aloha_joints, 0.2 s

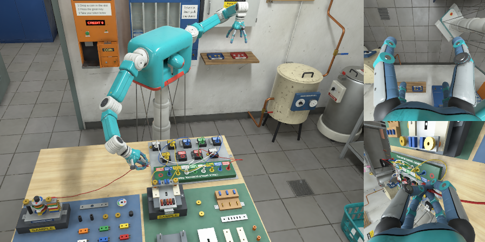R joints 10 58 15 53 92 -87 138, 405 -627 189, 43 50 -75, -88 5 -47, 2, tips 0 -3 120, 13 0 121, 0 13 121, -5 0 122. L joints 66 96 -30 111 -64 115 -50, 327 425 533, 0 0 -100, 0 -100 0, 126, tips 0 73 123, 73 0 123, 0 -73 123, -73 0 123. Torso joints 660. Base. Camera 1132 -1393 1267, -45 66 -60, 81 59 4
[1.157, 1.683, -0.528, 1.933, -1.120, 2.010, -0.864, 1.00, 0.000, 0.073, 0.123, 0.073, 0.000, 0.123, 0.000, -0.073, 0.123, -0.073, 0.000, 0.123, 0.177, 1.019, 0.262, 0.926, 1.598, -1.512, 2.411, 0.02, 0.000, -0.003, 0.120, 0.013, 0.000, 0.121, 0.000, 0.013, 0.121, -0.005, 0.000, 0.122, 0.660, 0.000, 0.000, 0.000]

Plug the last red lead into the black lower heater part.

[1.157, 1.684, -0.528, 1.932, -1.120, 2.011, -0.865, 1.00, 0.000, 0.073, 0.123, 0.073, 0.000, 0.123, 0.000, -0.073, 0.123, -0.073, 0.000, 0.123, 0.076, 1.002, 0.272, 1.197, 1.569, -1.460, 2.531, 0.00, 0.000, 0.017, 0.105, -0.017, 0.000, 0.098, 0.000, -0.016, 0.099, 0.027, 0.000, 0.093, 0.660, 0.000, 0.000, 0.000]
